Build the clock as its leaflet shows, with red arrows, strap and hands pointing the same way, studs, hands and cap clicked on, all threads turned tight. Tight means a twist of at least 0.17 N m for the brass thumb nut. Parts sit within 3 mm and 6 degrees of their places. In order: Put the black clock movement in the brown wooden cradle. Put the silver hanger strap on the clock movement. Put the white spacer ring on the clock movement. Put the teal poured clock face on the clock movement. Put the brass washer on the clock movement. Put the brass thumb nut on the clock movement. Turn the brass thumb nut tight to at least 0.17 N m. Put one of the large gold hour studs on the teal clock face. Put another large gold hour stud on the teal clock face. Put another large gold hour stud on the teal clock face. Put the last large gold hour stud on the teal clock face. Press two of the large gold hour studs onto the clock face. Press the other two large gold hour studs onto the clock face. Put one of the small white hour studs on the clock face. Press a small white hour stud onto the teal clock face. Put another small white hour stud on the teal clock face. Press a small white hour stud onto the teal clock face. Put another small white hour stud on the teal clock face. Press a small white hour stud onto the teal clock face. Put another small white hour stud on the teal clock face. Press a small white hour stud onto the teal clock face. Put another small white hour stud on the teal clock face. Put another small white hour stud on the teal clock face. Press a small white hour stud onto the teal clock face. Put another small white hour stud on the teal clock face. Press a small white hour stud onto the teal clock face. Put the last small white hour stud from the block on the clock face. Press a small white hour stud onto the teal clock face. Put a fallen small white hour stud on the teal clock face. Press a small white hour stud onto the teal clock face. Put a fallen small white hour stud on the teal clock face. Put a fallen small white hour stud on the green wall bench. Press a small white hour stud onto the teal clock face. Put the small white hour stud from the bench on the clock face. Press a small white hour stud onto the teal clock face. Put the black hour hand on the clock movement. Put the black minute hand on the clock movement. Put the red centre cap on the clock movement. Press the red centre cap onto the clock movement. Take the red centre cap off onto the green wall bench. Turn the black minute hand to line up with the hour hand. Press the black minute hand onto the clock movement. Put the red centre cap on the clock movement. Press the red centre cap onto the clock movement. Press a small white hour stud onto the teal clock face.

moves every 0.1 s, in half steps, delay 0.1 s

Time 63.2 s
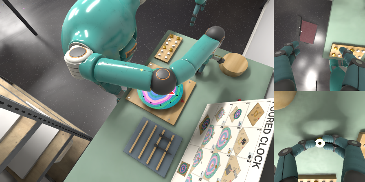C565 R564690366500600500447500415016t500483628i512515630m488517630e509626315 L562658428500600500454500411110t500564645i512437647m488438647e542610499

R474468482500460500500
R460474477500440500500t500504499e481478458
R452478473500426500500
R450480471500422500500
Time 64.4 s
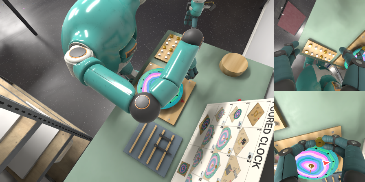C565 R536675350501600499579499438016t500483629i512515630m488517631e494619288 L549661404489598482503482402110t500564645i512437647m488438647e551612489

R450486471500424500500e461494463 L442516393486436532500
R450484471500422500500e462490467 L440516393489436536500
R448486471498422500500 L440516393489438538500
R450488471498422500500 L442516395491440542500
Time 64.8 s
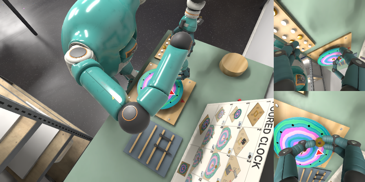C565 R525672344500600500600500492016t500483629i512515630m488517631e485618280 L536665380479591465552480417110t500564645i512437647m488438647e560617475

R450488471500422500500 L444516399493446542500
R450490471500422500500 L451516407495452540500e519526432
R456498473498432500500 L461514429496462532500e511518446
R468504480498450502500 L475512454496476522500
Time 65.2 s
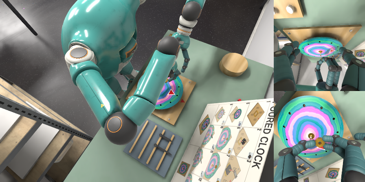C565 R514669337500600500588500548016t500483629i512515630m488517631e476618273 L524668358470581450584497445110t500564645i512437647m488438647e565623459

R482506490500470502500 L488510476498488512500
hold
L500500498500498500500
hold
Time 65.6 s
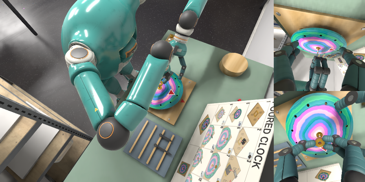C565 R509670335500600500573500568016t500483629i512515630m488517631e472619270 L520670351467577445589506455110t500564645i512437647m488438647e566625453

hold
L502500502
hold
hold
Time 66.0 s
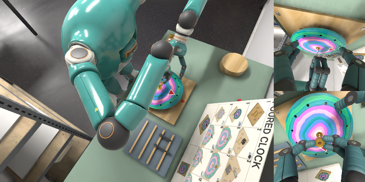C565 R510670335499600500573501568016t500483629i512515630m488517631e472619270 L521670351468577445590506456110t500564645i512437647m488438647e566625453

hold
R498512500498498498500
R496524502496498498500
R498532502
R500532500
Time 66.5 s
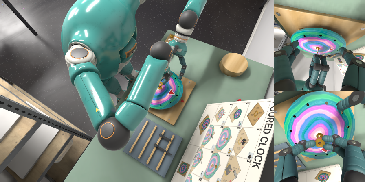C565 R509673335500600498572501569016t500483629i512515630m488517631e472620271 L521670351468577445590506456110t500564645i512437647m488438647e566625454

R500526500i500493497m500492496
R500518500
R500508500
Rt500505498i500494497m500493496
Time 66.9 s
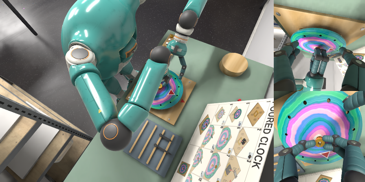C565 R509678335500600498573501569016t500483629i512515631m488516631e473624270 L521670351468577445590506456110t500564645i512437647m488438647e566625454

Ri500495497
Rt500504499m500494497
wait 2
R500500498500546498500e498490500 L498512500
R500500498500590498500 L498524502
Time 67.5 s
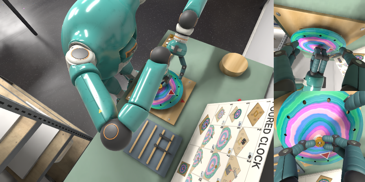C565 R509679335500600498573501569016t500482630i512515630m488516631e473624270 L521670351468577445590506456110t500564645i512437647m488438647e566625454

R500500498502608500500t500506497m500493496 L498524502
R500500498502610500500t500507497i500494497m500492496e498490500 L500518500
R498500498502610498500t500508497i500493497
R498500498502610498500
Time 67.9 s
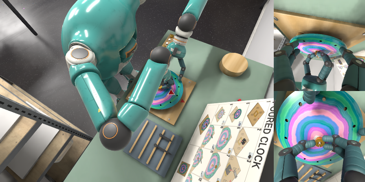C565 R509679335500600498600500503016t500482630i512515630m488516630e472622270 L520674352468577445590506456110t500564645i512437647m488438647e566628454

R498502498502610500500 L500502500500500500500
R500502498502610500500i500493496m500491495e498488500
R498502498500610500500
R498500498500610500500
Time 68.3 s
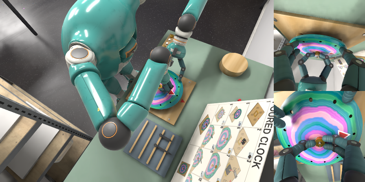C565 R509679335501600498571498430016t500483630i512515631m488517631e472620271 L521674352468577444590505456110t500564645i512437647m488438647e566628454

R498500498502610500500
R498502498502610498500e496488500 Lt500500501
R496502498502610498500
R496500498500610500500
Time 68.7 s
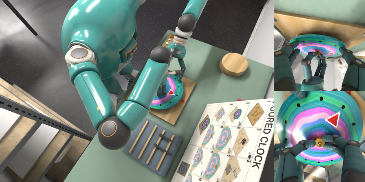C565 R510679335501600498497498400016t500483630i512515631m488516631e472618271 L521674352468577444590505456110t500564645i512437647m488438647e566628454

R496500498502610500500
R496500498502610500500
R496500498502610500500e496488500
R498502500500610500500
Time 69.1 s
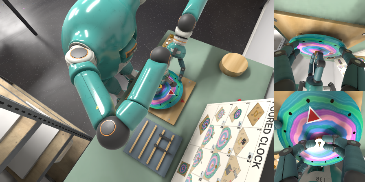C565 R510679335501600498426499433016t500482630i512514631m488516630e472618271 L521674352468577444590505456110t500564646i512437647m488438647e566628454

R498500500500608498500 Lt500500499
R498500500502610498500
R498500500502610498500e496486500
R498500500502608500500
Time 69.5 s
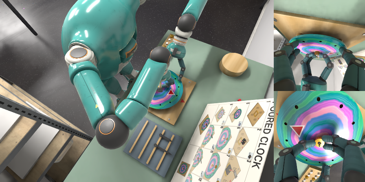C565 R509679335501600498400501508016t500482630i512514630m488516630e472616271 L521674352468577444590505456110t500564645i512437647m488438647e566628454

R498500500502608500500
R500500500502610500500
R500500500502608498500e500490504
R500500500502608498500 L500502500
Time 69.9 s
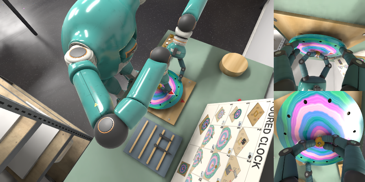C565 R509679335500600498438502578015t500482630i512514630m488516630e471614271 L521674352468577445590505456110t500564645i512437647m488438647e566628454

R500500500502610498500
R500500500502602500500
R500500500500564500500t500507496i500495497m500493496
R500500500500524500500t500506497i500495498 Lt500500501
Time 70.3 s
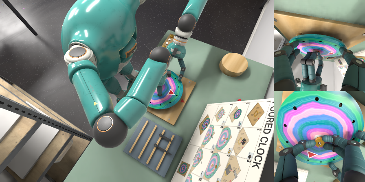C565 R509679335501600498511502599016t500482630i512514630m488516630e471612271 L521674352468577444590505456110t500564645i512437647m488438647e566628454

Rt500505497i500496498m500494497e500492502
hold
hold
R500500500500492500500t500504498i500497498m500495497 L500504500
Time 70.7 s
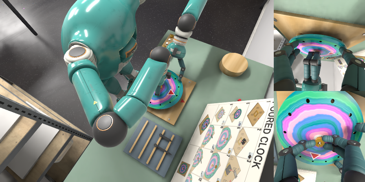C565 R509679335501600498522502598016t500482630i512514630m488516631e471611272 L521674352468577444590505456110t500564646i512437647m488438647e566628454

R500500498500478500500t500501499i500499499m500498499 L500506500
R500500498498444500500t500499500i500501500m500501500
R500500500498408500500t500498500i500502500m500502500
R500500500498392502500t500497500i500503500m500504500
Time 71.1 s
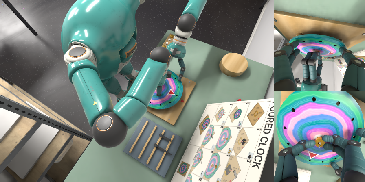C565 R509679335501600498501502600017t500481630i512515630m488517631e471612271 L521674352468577444590505456110t500564646i512437647m488438647e566628454

R500500500498388502500t500497500i500503500e502504500
R502502500498388502500 Lt500500499
R502500500498388500500i500503500
R500500500498388500500
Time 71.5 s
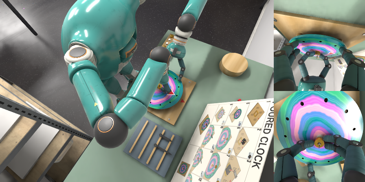C565 R509679335500600497428502569023t500478630i512518630m488520631e472614271 L521674352468577444590505456110t500564646i512437647m488438647e566628454

R500500500498388502500e502504500
R500500500498388502500
R500500500498388502500
R500500500498390502500e502506500
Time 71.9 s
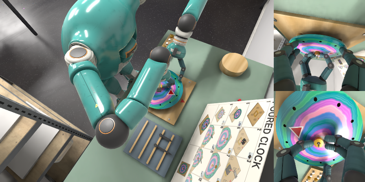C565 R509679335501600497400500493025t500478630i512520630m488521631e472616271 L521674352468577444589505456110t500564645i512437647m488438647e566628454

R500500500500390502500t500501499 Lt500500501
R500500500500388500500 Li500501500
R500502498498388500500t500501500e500506500
R500500498498388500500
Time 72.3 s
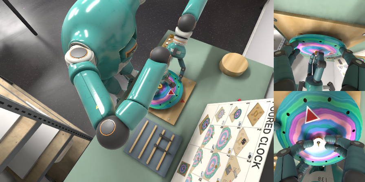C565 R509679335501600498438499422025t500478629i512520631m488521631e472618271 L521674352468577444590505456110t500564645i512437647m488438647e566628454

R502500500498390502500
R500500500498390502500
R500500500498388502500e500504498
R500500500498388502500
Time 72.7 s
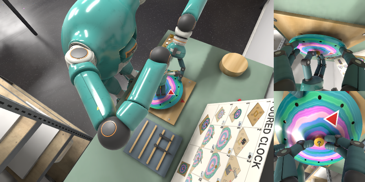C565 R509679335501600497515497401025t500478630i512520631m488521631e472620271 L520674352468577444590505456110t500564646i512437646m488438647e566628454

R502500500498388502500
R502502500500388502500e498508496
R500502498500388502500
R500500498498388500500
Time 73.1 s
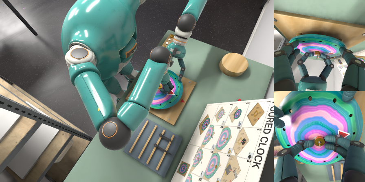C565 R509679335500600498584498445025t500479630i512520631m488521631e472621271 L520674352468577444590505456110t500564646i512437646m488438647e566628454

R500500500498388500500e500504500
R500500500498388502500
R502500500498390502500 Lt500499500
R502500500498388502500
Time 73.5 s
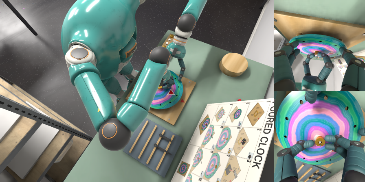C565 R509679335501600497597500525025t500479630i512520631m488521631e472622270 L520674352468577444590505456110t500564646i512437646m488438647e566628454

R500500500498396500500e500502500
R500500500500436500500
R500500500500476500500 L500506500
hold
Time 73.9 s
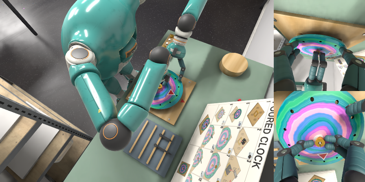C565 R509679335501600498559501581025t500479630i512520631m488521631e472623270 L521674352468577444590505456110t500564645i512437646m488438647e566628454

Li500501501
R500500500500502500500t500504500i500496500m500496500
R502500500500508500500t500505500i500495500m500495500
R502500500500522500500i500495500m500495500
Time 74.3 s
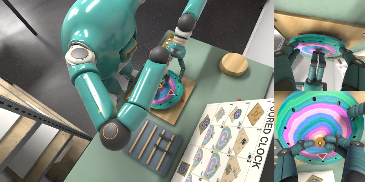C565 R509679335501600498558501582023t500479630i512520630m488520631e472623270 L521674352468577444590505456110t500564645i512437647m488438647e566628454

R500500498502556500500t500499500i500495500m500499500
R500502498502592500500t500499499i500499500m500499499
R500502498502608500500t500502498i500499499m500496498e500492502
R500500498502610498500t500506496i500496497m500494497
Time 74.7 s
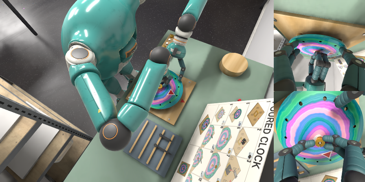C565 R509679335501600498585501552018t500481630i512515631m488518631e472623270 L521674352468577444590505456110t500564645i512437647m488438647e566628454

R500500498502612498500t500508496i500494497m500493497
R500500498502612500500i500494497e498490500
R500500498502610500500i500493497m500492497 Li500502500
R500500498502612498500t500507497
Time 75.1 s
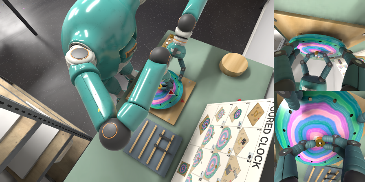C565 R509679335501600498596499473015t500483628i512515630m488516630e472621270 L521674352468577444590505456110t500564645i512437647m488438647e566628454

R500500498502612498500e498488502
R498500498502612500500
R498500498502612500500
R498500498502612500500
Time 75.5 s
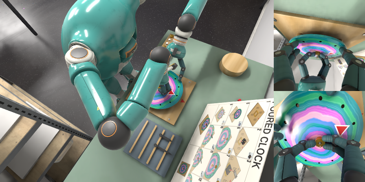C565 R509679335501600498545498411015t500483628i512514631m488516631e472619271 L521674352468577444590505456110t500564645i512437647m488438647e566628454

R498500498502612500500e498488502 Li500502500
R498500498500612498500
R498500498500612498500
R498502498502612500500
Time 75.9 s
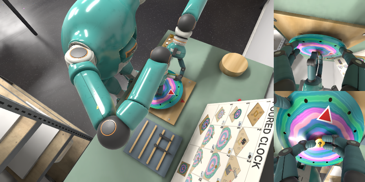C565 R510679335501600498464498407015t500483629i512514631m488516631e472618271 L521674352468577444590505456110t500564645i512437646m488438647e566628454

R498502498502612500500e496490498
R496502498502612498500
R496500498502612498500 Li500502501
R498500498502612500500
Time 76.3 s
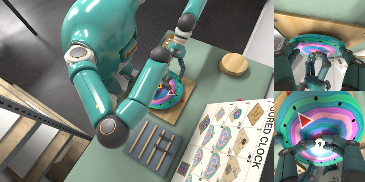C565 R510679335501600498407500463015t500483629i512514631m488516631e472616271 L521674352468577444590505456110t500564645i512437646m488438647e566628454

R498500498502612500500e500488504
R498500500500612500500
R498500500502610500500 Lt500500501
R498500500502610500500 Lt500500501
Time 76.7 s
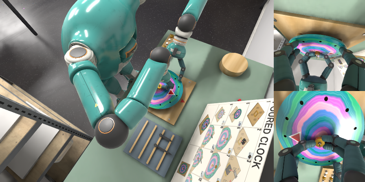C565 R509679335501600497410502544015t500483629i512514631m488516631e472615271 L521674352468577444590505456110t500564645i512437647m488438647e566628454

R498500500502610498500e498488502 Lt500501500
R498500500500610498500 Lt500500499
R498500500502612500500
R500500500502604500500
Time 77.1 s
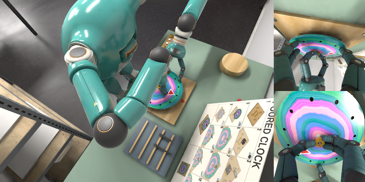C565 R509679335501600497472503596015t500483629i512514631m488516631e471613271 L520674352468577444590505456110t500564646i512437647m488438647e566628454

R500500500502566500500
R500500500500524500500
R500500500500504500500 Lt500500501
hold
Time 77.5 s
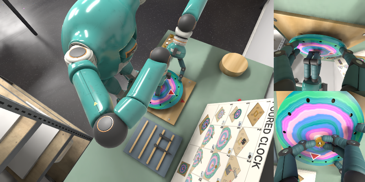C565 R509679335501600498521502598015t500483629i512514631m488516631e471613271 L521674352468577444590505456110t500564645i512437647m488438647e566628454

Rt500505498i500495497m500494497
R500500500500492500500t500502499i500498499m500498499
R500500500500478500500t500499500i500501500m500501500e500494502 Lt500499500
R500500500498444502500t500498500i500502500m500502500
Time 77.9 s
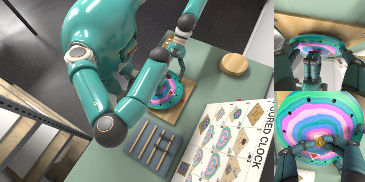C565 R509679335501600498517502599015t500482629i512514631m488516631e471613271 L521674352468577444590505456110t500564646i512437647m488438647e566628454

R500500500498408502500t500497500i500504500m500504500
R500500500498392502500t500496500i500504500m500504500
R500500500498388500500e500508498
R500500500498390500500
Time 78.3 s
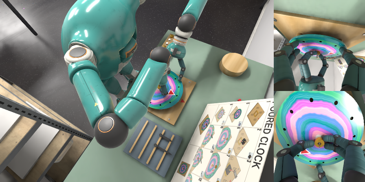C565 R509679335501600497452503588023t500478629i512518631m488520631e472614271 L521674352468577444590505456110t500564645i512437647m488438647e566628454

R500500500498390502500t500501500i500502500
R500500500498388502500t500501500e500504498
R502502500500390502500
R500500500498390502500
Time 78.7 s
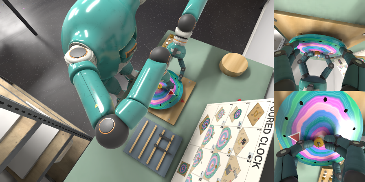C565 R509679335501600497403501524025t500478629i512520631m488521631e472615271 L521674352468577444589505456110t500564645i512437647m488438647e566628454

R500500500498388500500e500508498
R500500500498388500500
R500502498498390502500e502504502
R500502498498388502500
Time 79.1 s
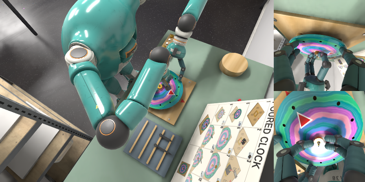C565 R509679335501600497416499445025t500478629i512520631m488521631e472617271 L521674352468577444589505456110t500564645i512437647m488438647e566628454

R500500500498388502500
R500500500498388502500 Li500501500
R500500500500388502500e498502498 Lt500498501
R500500500500388500500
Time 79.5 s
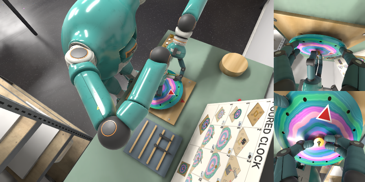C565 R509679335500600497485497401025t500478629i512520631m488521631e472619271 L521674352468577444590505456110t500564645i512437647m488438647e566628454

R502500500498390500500
R500500498498388502500
R502500498498388502500e500508498
R500500500498388502500
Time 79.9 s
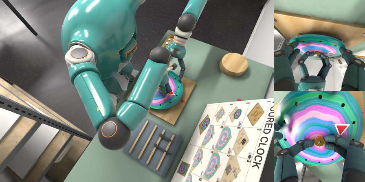C565 R509679335500600498563498422025t500478629i512520631m488521631e472620271 L521674352468577444590505456110t500564646i512437646m488438647e566628454

R500500500498388500500e500504500
R500500500500388500500
R500502500498388502500
R502502500498390502500e502504500 Lt500499500i500501501
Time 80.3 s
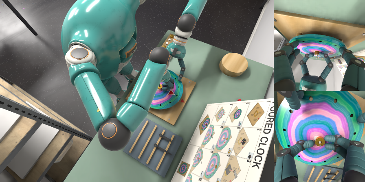C565 R509679335501600498600499494025t500478629i512520631m488521631e472622270 L521674352468577444590505456110t500564646i512437646m488438647e566628454

R502500500498390502500
R500500500498388502500
R500500500498396502500
R500500498500434500500
